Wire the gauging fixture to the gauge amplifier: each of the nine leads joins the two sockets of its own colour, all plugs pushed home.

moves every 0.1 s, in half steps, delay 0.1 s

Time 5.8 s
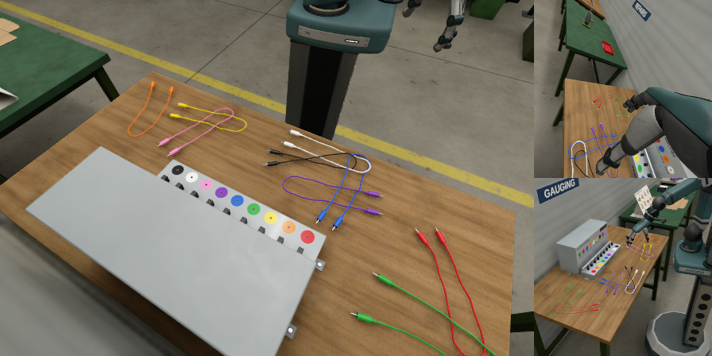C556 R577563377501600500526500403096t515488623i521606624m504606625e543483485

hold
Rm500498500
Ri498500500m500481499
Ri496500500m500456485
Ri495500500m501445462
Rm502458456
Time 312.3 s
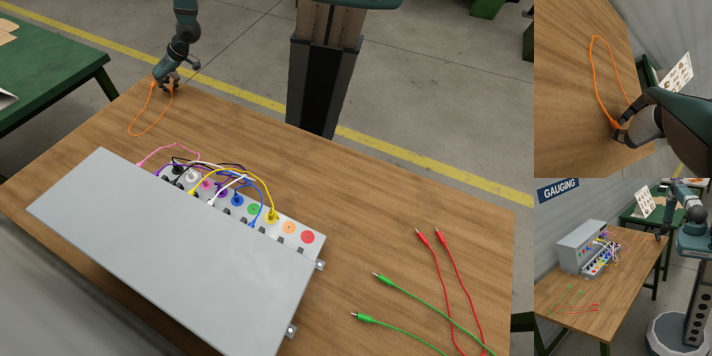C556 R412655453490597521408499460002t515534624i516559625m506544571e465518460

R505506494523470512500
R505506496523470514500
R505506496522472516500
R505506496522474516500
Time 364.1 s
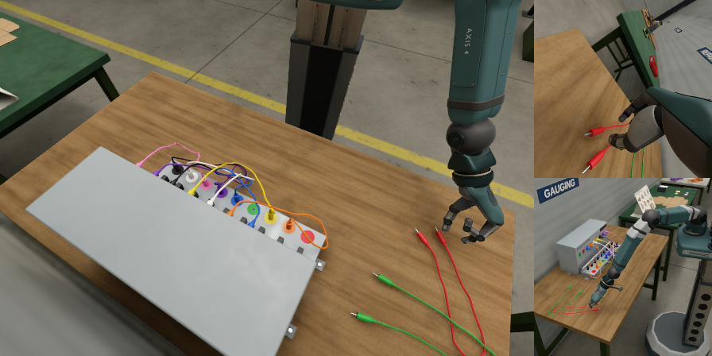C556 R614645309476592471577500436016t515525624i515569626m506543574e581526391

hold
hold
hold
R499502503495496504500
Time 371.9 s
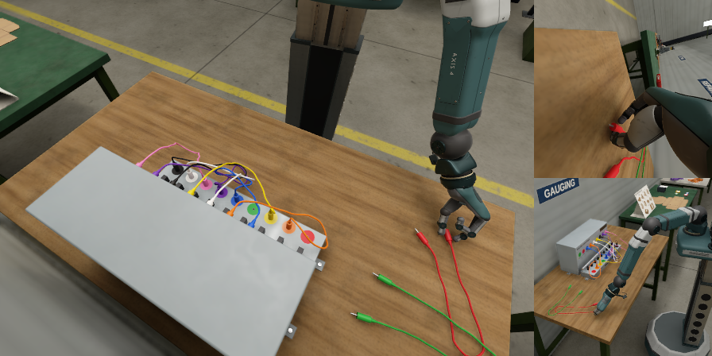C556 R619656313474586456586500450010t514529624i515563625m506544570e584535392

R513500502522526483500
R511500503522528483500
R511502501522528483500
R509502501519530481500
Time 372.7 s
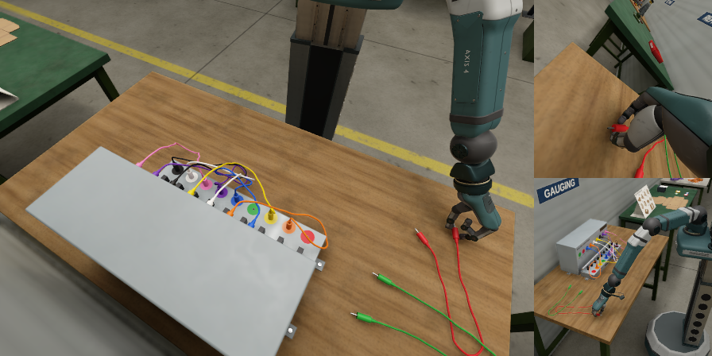C556 R624655315488599491560500420009t514529624i515563625m506543570e585536392

R504502501510532480500
R503502501510532480500
R503502501510532478500
R503502503507532477500
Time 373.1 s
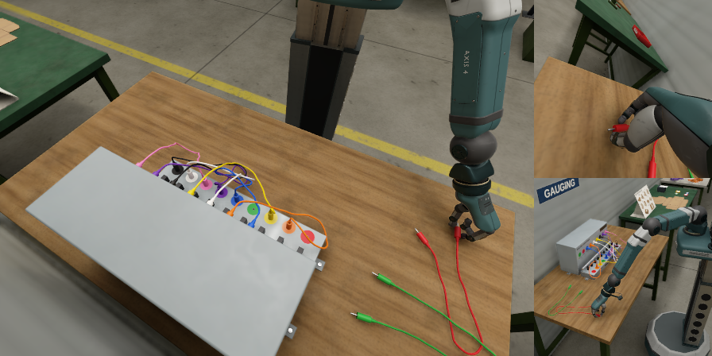C556 R625655316500600500543500410010t515529624i516564625m506543570e584536392

R503502503505530477500
R501502504505530477500
R501502504505530475500
R501504504502530474500
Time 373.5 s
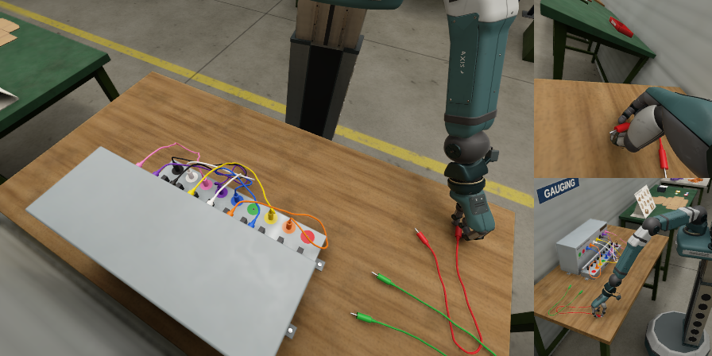C556 R626655317519598504519500402009t514530623i516564625m506543570e584535392

R502504506502528474500
R502504506500528473500
R502506506499528471500
R500506506497526471500
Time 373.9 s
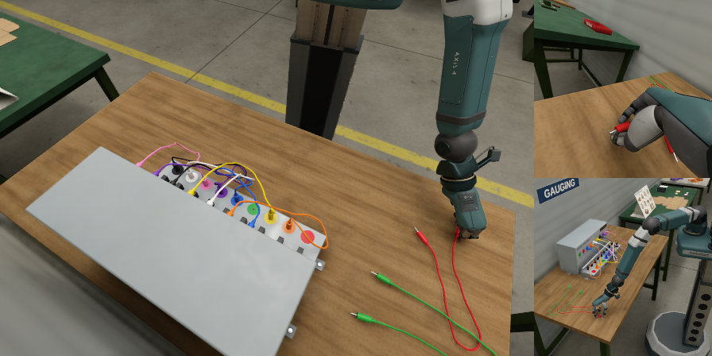C556 R627655318537593499498500400009t514530623i516564625m506543570e584535392

R500506506495524470500i500499500
R500506506494524468500
R500508506494522466500
R499508504492520467500
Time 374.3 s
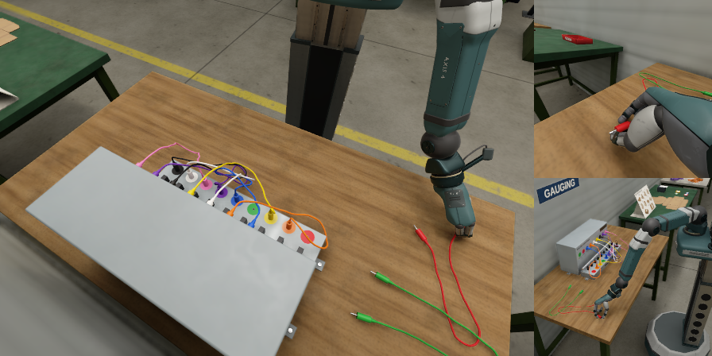C556 R628655318555583489480500402009t515530623i516564625m506543570e584537392

R497508505490518468500t500500501
R497508505487516466500
R497510505487516466500
R497508505489512472500i500498500
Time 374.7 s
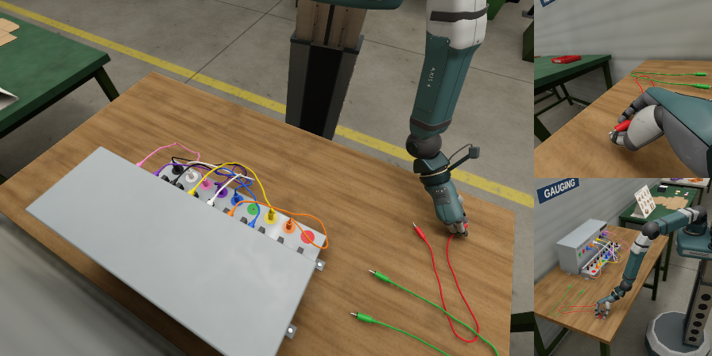C556 R629656319570566475467500406009t516530624i516564625m506543570e584543392

Rt499500500
hold
Rt499501500
hold
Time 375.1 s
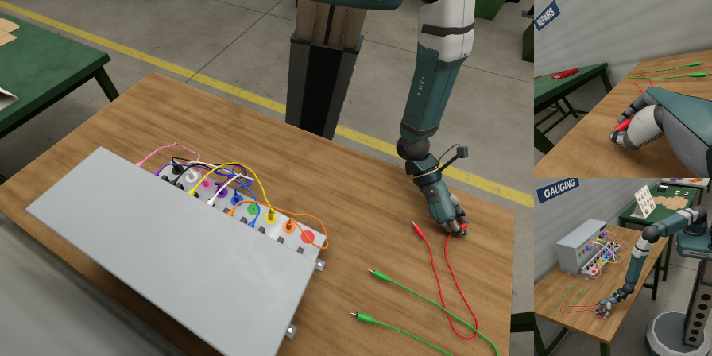C556 R629656319577556468462500408008t516531624i516564625m506543570e584548392

R501502496t499505499i500495499m500500499
R505502488i500494499m500500497
R508502479t500506499
R512502473i501495499m500500497
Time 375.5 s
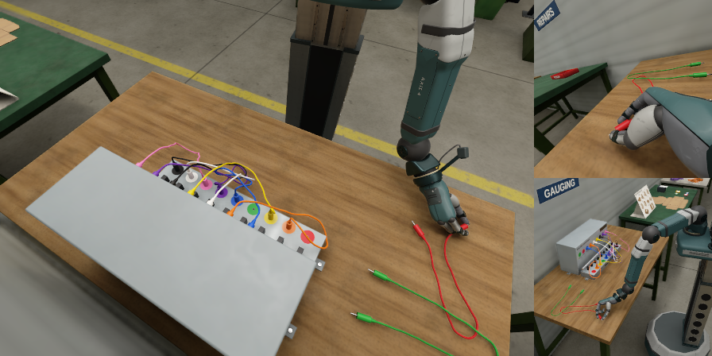C556 R629656318577556468462500408006t516531624i516562625m506543569e584548393

R513502469t500507498m500501497
R512502471t499506498
R508502479t499505499i500497499m500501499
R503502489i500496499
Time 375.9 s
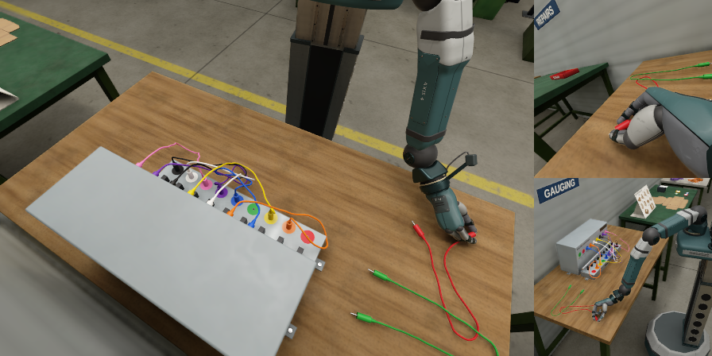C556 R632656313577556469462500408006t517532624i516561625m506544565e583551393

Rt499506499
hold
Rm500500499
Rt499503499i500498499
Rt500499500i500499500m500500501
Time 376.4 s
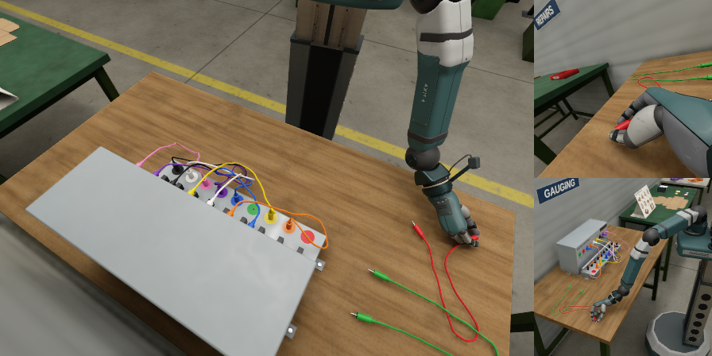C556 R632656311577556468462500408006t517532625i516561625m506545565e583552393

Rt500498500i500502500m500500501
Rt500496500i500505500
Rt500496500
hold
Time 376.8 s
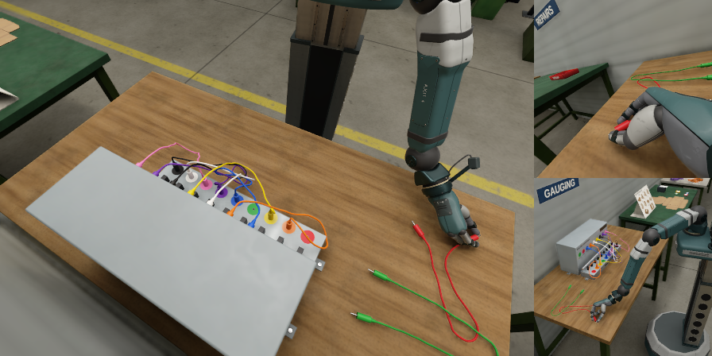C556 R632656311577556468462500408009t517529625i516562625m507545566e583552393

Ri499503501
Rt499498500i499503501
R500496500
R499488498i499504501
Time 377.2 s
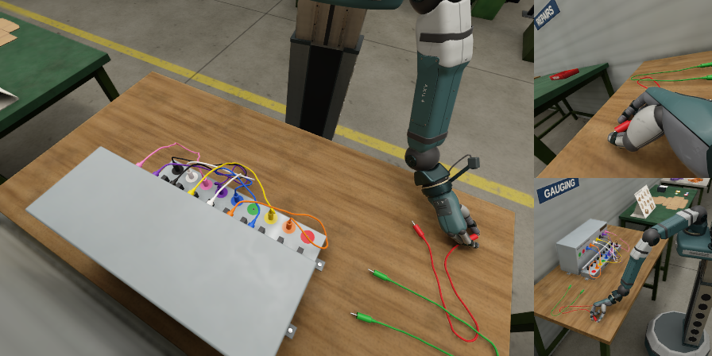C556 R632656311577556468462500408013t517526625i516564625m506545566e583552393

R501478497499498504500t500501500
R501470497500494513500t499500500i500501500m500500502
R503472495500490521500i500499500m500501504
R503480491501486529500t499500500i500499500m500499506
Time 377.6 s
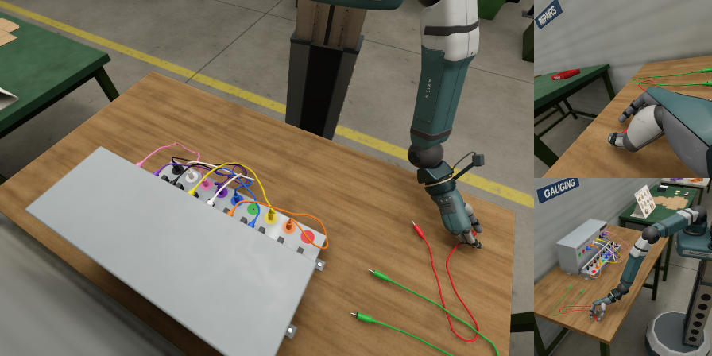C556 R632653311575559470464498407015t517526625i515568626m507545566e583547392

R503486489502484533500t499500500m500499505
R503488489502482533500m500499504
R503488489502482533500
R503490491502480533500m500500502
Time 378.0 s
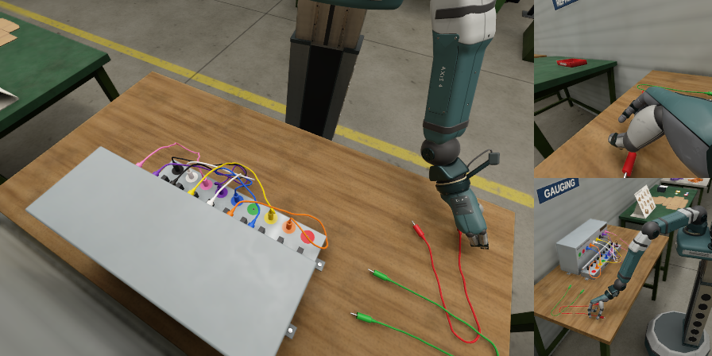C556 R632650309563574478475492403014t516526625i515567626m507544572e584541392

R505488488501480531500
R505490490503478530500
R505490490503478530500
R505488488503476530500
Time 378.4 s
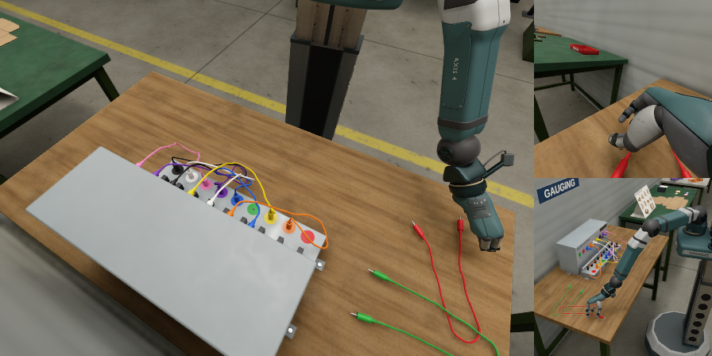C556 R632649307547587487491490401014t515526625i515567626m507543574e584538392

R505490488503476529500
R505490488503476529500
R503492491503474529500
R505492490505474528500
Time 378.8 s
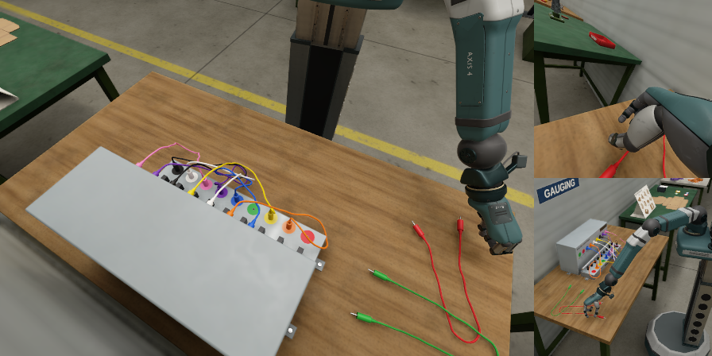C556 R633647305529595496511493401014t515526625i515567626m507543574e584537392

R503492491503476524500
R503494491504480520500
R503496495502486514500
R501498497
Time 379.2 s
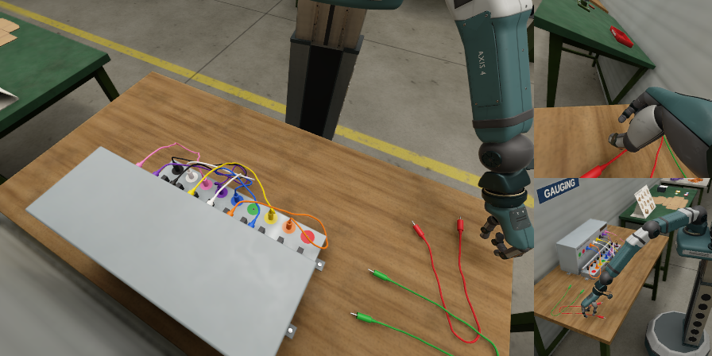C556 R633646303512599502528499404014t515526625i515567626m507543574e584541392

R500500500501498502500
hold
hold
hold
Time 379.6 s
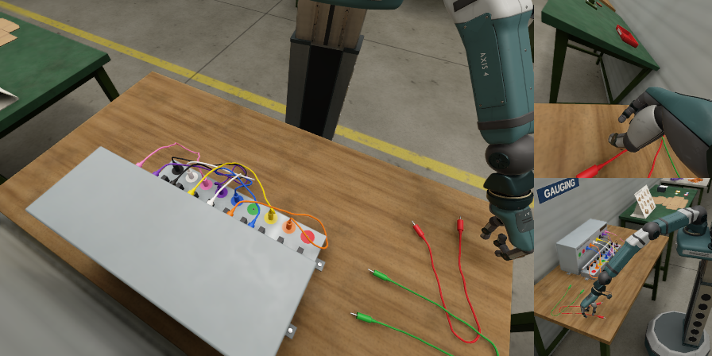C556 R633645303509600504532500405014t515526625i515567626m507543574e584542392

R497500505495492504500t500502500i500499500
R497502511490484507500
R497504518487478512500
R496504522484472516500
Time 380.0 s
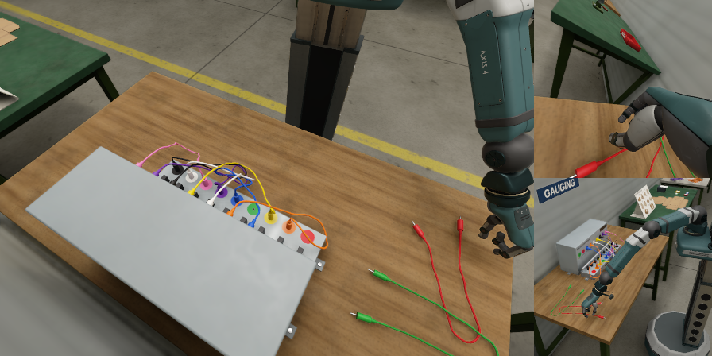C556 R632646305505600499538497408013t516527624i515566626m507543574e585540392

R495506525483470518500
R497506524483470518500
R497508524481470519500
R497506524481470519500
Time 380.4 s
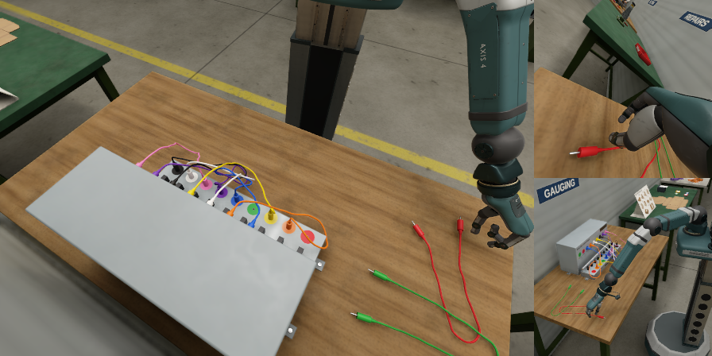C556 R631647309494599487558493419012t516528624i515566626m507543574e586535393

R495506525481470519500
R496508527481470519500
R495508525481472519500
R493508525481472519500
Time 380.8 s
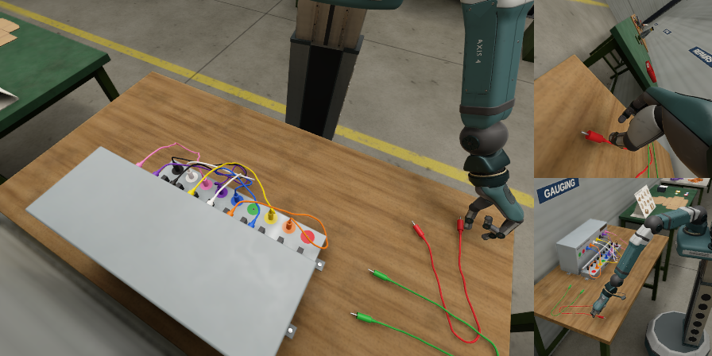C556 R630648313486595471575491434012t516528624i515566626m507543574e587532394

R493508525479472521500
R494508527479472521500
R495510525479472521500
R496514520479474519500
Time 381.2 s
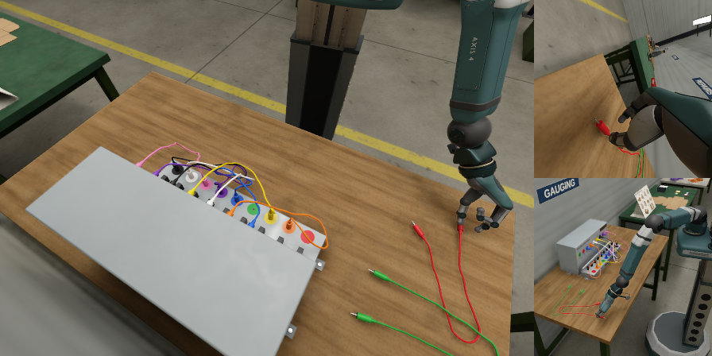C556 R629650318480586454588495452012t516528624i515566626m507544574e589530394

R496522514482480516500
R499526509487484512500
R499524504
R500518500497496503500
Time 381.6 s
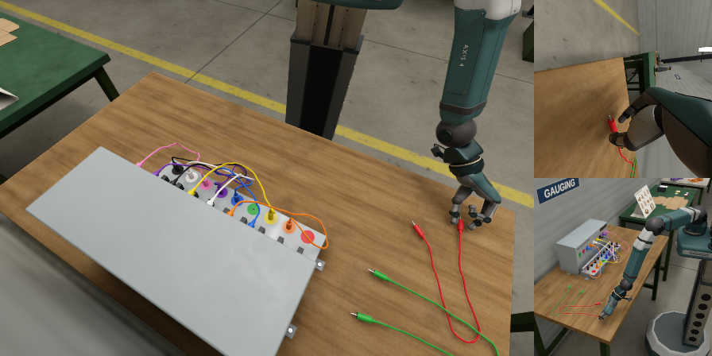C556 R628654320478578441594500465012t516528624i515566626m507544574e590533395

hold
R500504500500500500500
hold
Rt500505500i500494500
hold
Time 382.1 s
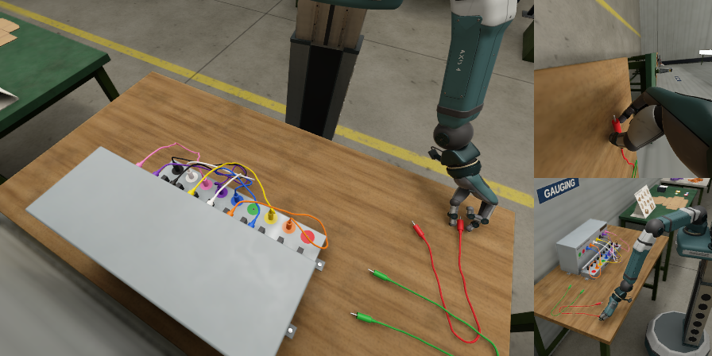C556 R628656320478578441594500466012t515528624i515566626m507543574e590535395

Rt500505500i500493500
Rt500505500i501492500
Rt500505500i501492499
R498502501t500505500i501491499
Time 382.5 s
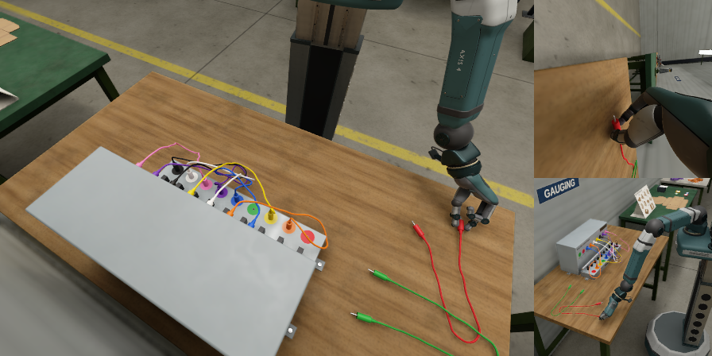C556 R628655320478577441594500466003t515534625i515560627m507544574e590535395

Rt500503499i501493498
Rm500500498
R499502496508506498500
R501500491518514492500t501503499i501495498m500500497
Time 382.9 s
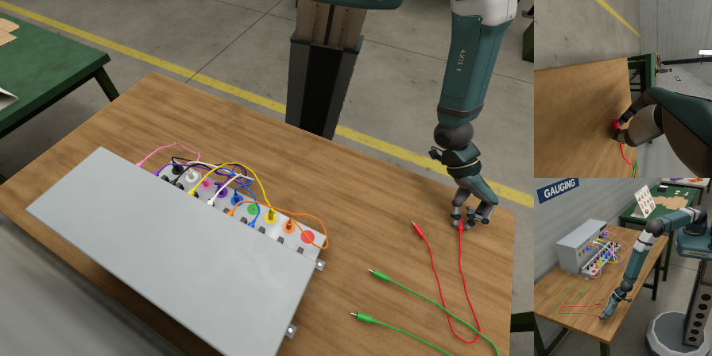C556 R628655320478578441594500465002t515534625i516558626m507544573e590535395

R502500487526520490500
R503500484527524487500
R503502484525526486500
R503502484525528486500
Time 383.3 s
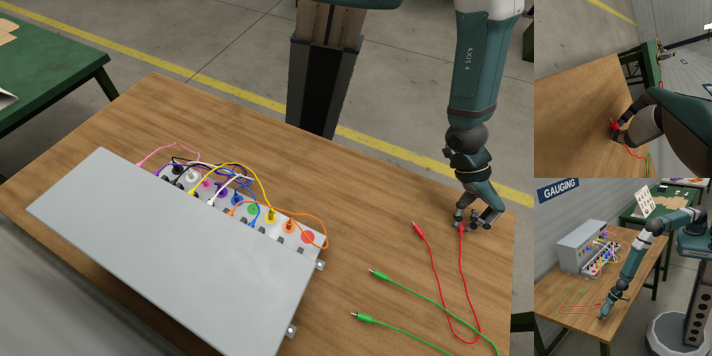C556 R629655318478588458588500452003t515532625i516556625m507544571e589535395

R502502487523528486500
R502502487522528485500
R503504489520530483500
R501504489517530482500
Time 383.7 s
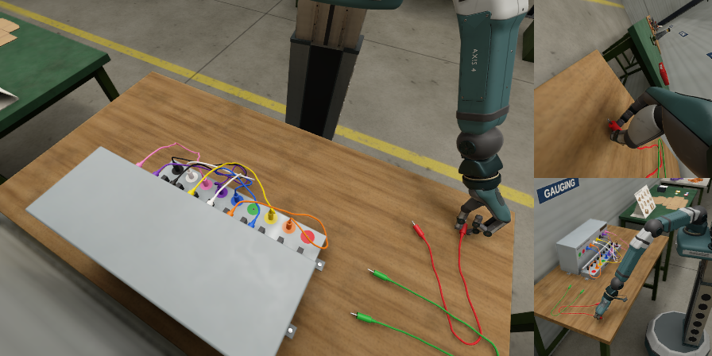C556 R629655316481595477577500436003t514531625i516555625m507544571e588536394

R501504489517530482500
R501504489515532483500
R499504492515532481500
R498504492513532481500
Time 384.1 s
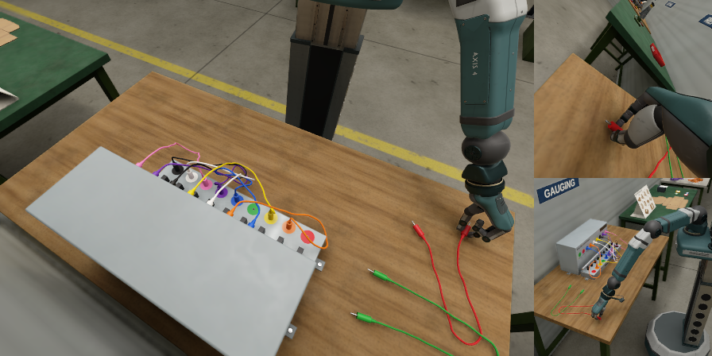C556 R630655315490599492561500421003t514531625i516556625m507544571e587538393

R498504492513532481500
R500504494510532480500
R498504494508532479500
R499504496508532479500
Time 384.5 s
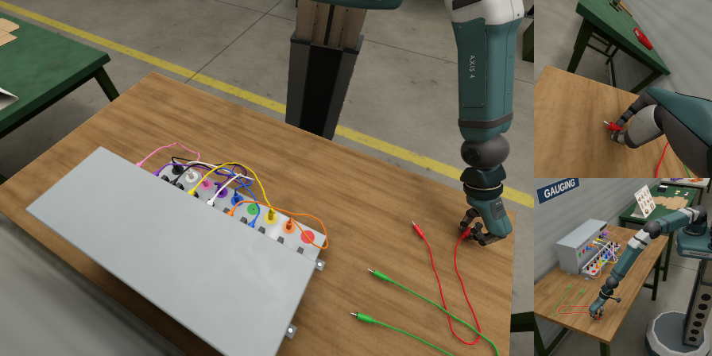C556 R630655314503600501541500409003t514532625i516556625m507544571e586540393

R499504496508532479500
R497504497505532477500
R497504497505530475500
R497506497503530476500
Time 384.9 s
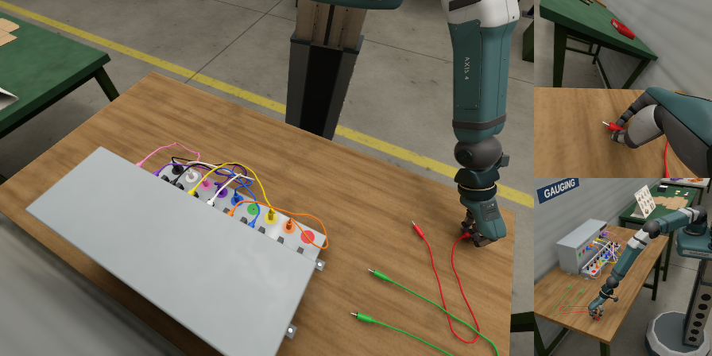C556 R630655313519598503520500402003t514532625i516556626m507544571e585540392

R497506499503530476500
R497506499502530474500
R497508499500528473500
R496508501499528471500
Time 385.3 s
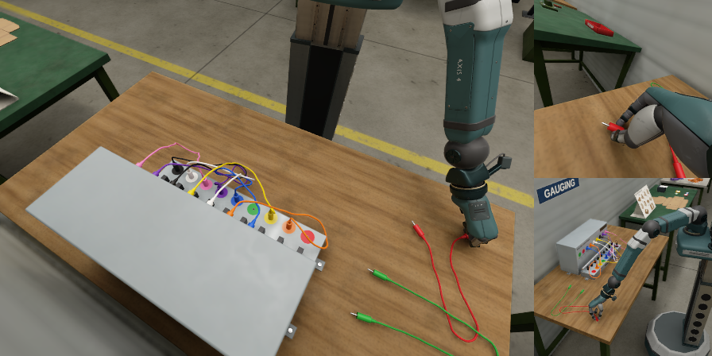C556 R630655312536593500500500400003t514532625i516556626m507544571e584539392

R496508501497526471500
R498510501497526470500
R498510501494524468500
R499510503492522469500
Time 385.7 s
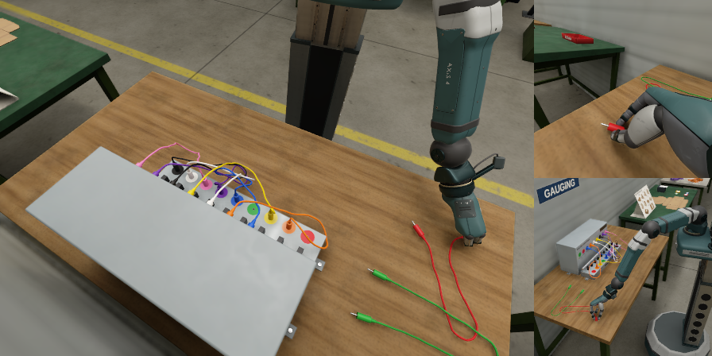C556 R630655312554584490481500402003t514532625i516557626m507544571e583540392

R499510503492520467500
R497512503490520468500
R497512503489518466500
R497512503487516466500
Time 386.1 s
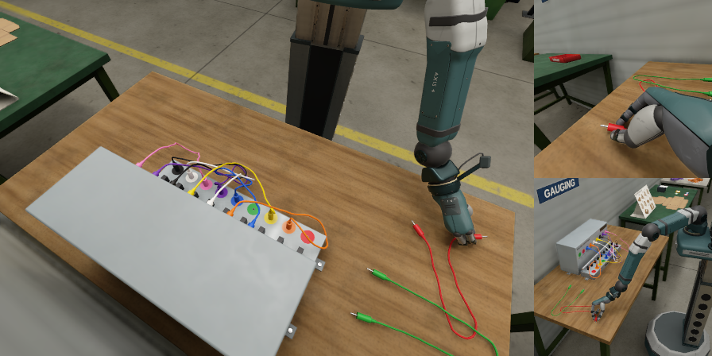C556 R630655312569569476467500405003t515533625i516557626m507544571e583545392

R498510501490512474500
R498508501493506485500
hold
hold
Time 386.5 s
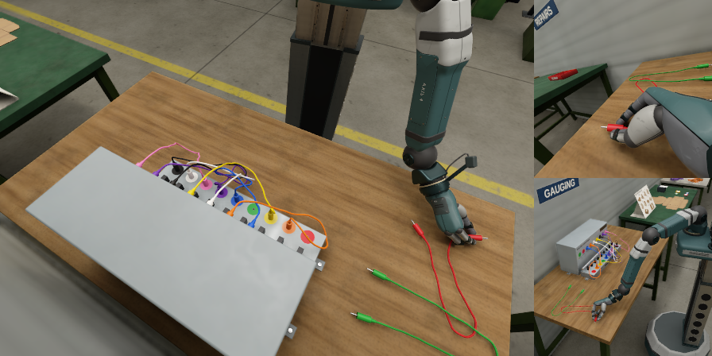C556 R630656312576556468461500408003t516533625i516557626m507544571e583551393

Rt500507498
R499502503t500511497i501491498m500500498
R491500505t501515495i502486495m500500497
R482494510500502500500i502485495m500500497
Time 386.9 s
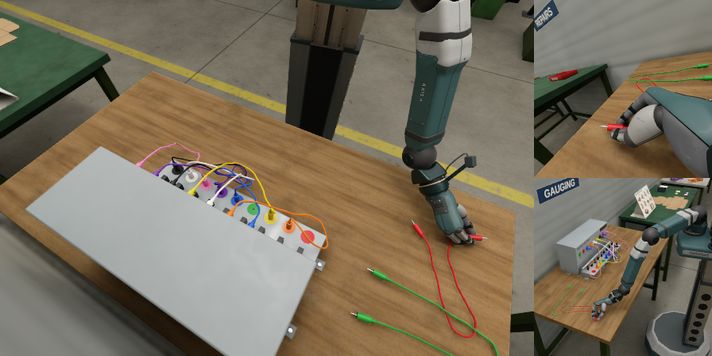C556 R630656312576556468461500408002t516534624i516558626m507544570e583551393

R472486517500504500500m500500497
R463478522500504500500t501511497i502487496m500500497
R456474527500506500500t500507498i501491497m500500497
R455474529500506500500t501509497i502490496m500500497
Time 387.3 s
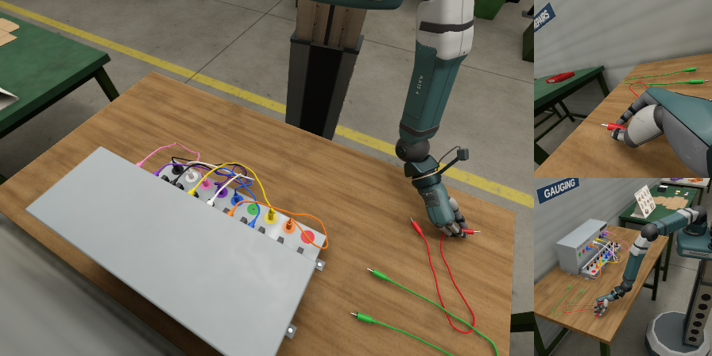C556 R624653315575556466459500409001t516534624i516557626m507544566e581546391

R453474530500506500500t501511497i502489496m500501498
R453474530500506500500t501513496i502488496m500501498
R453472530500506500500t501514496i502486496
R453472530500506500500t501514495i502485495
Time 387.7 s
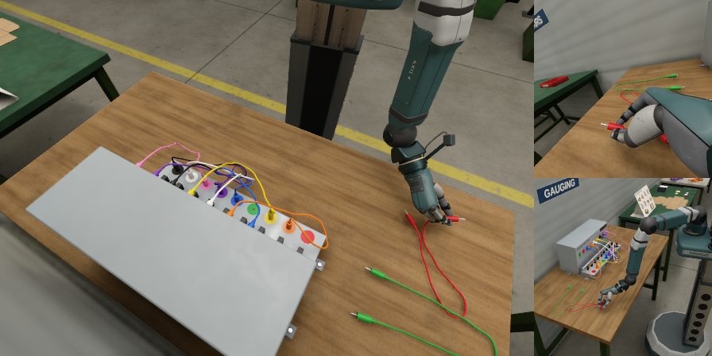C556 R614647321574556463455500411002t516534624i516558626m507545563e578537389

R453472530497504505500
R455472529495500512500
R455472529493496519500
R454470527491494526500
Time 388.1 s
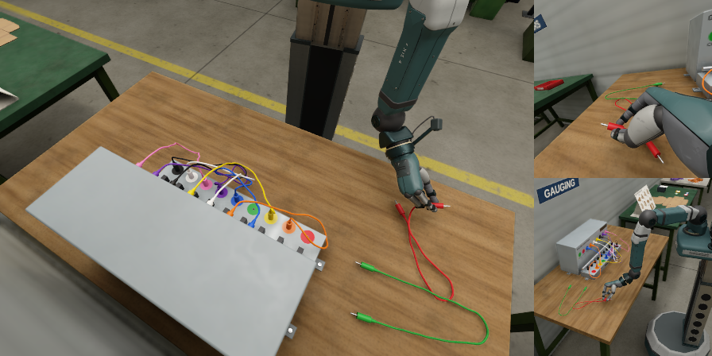C556 R604641327570559460454495412002t516534624i516557626m507545563e574528388

R451470524491492530500
R447470519489492533500t501512497i502488496
R440472510490494535500t500508498i501492497
R433472500490496535500t500507498i501493497m500500501
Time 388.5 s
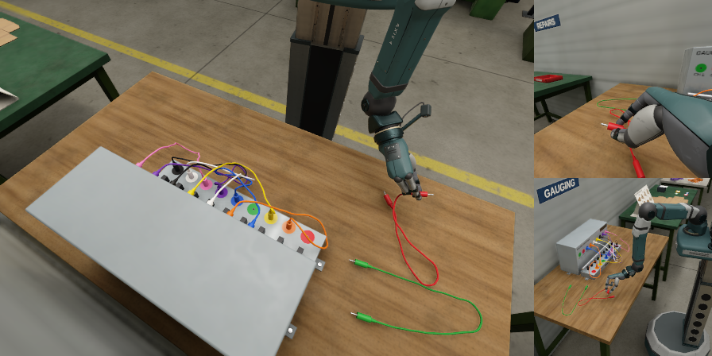C556 R593636332558570459461479410002t516534624i516557626m507545563e569520388

R425472488491498537500i501493498
R417472482492498536500m500500502
R414472479494500535500
R414472479494500535500t501508498i502490497
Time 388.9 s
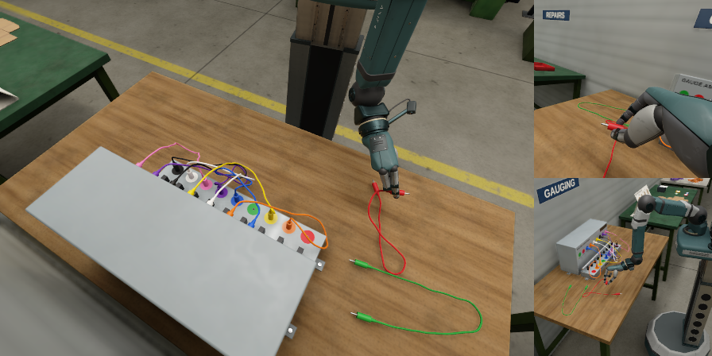C556 R576630330539580455470465411002t515534624i516558626m507545564e561513388

R420472479495498537500i502491497
R426472479497496537500t501509498i502490497m500500499
R438468478497494537500t501511497i502489497
R450468480499492536500t501510497i501491497
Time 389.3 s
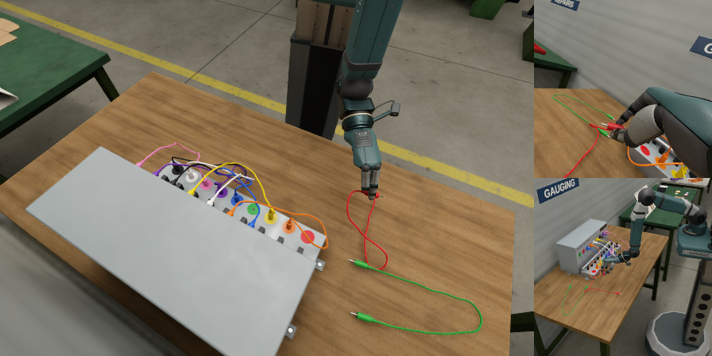C556 R560625325518586453482456412002t516534625i516557626m507545564e552506389

R458470480499490536500t501511496i501489496m500500499
R462474479499490536500t501509497i501490497
R463480476499488536500t500507498i500493498
R463488476499488538500i501493498m500500501
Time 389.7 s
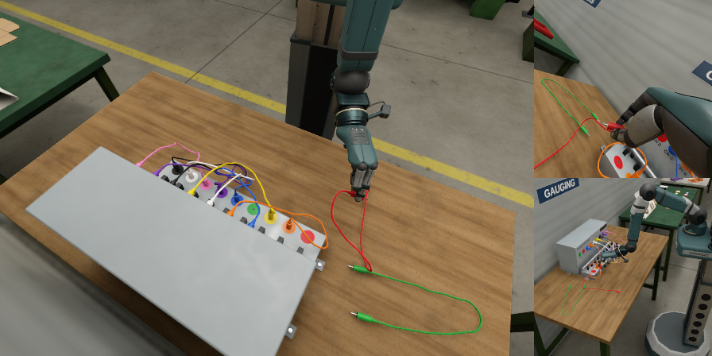C556 R550619321499588453501453412002t516534624i516558626m507545563e547501391

R463494476499488538500
R461498475499490536500
R459500475501490535500
R459502475501490535500
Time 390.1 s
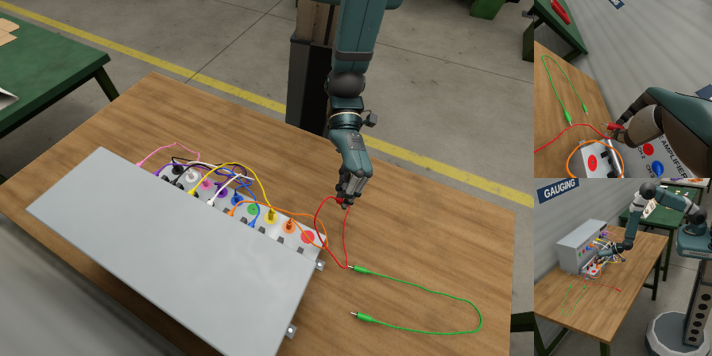C556 R542618315480585452520455413003t516534624i516558626m507545564e544500392

R458502473501490537500
R461502475501488537500
R466510477501488537500
R471520482501488537500
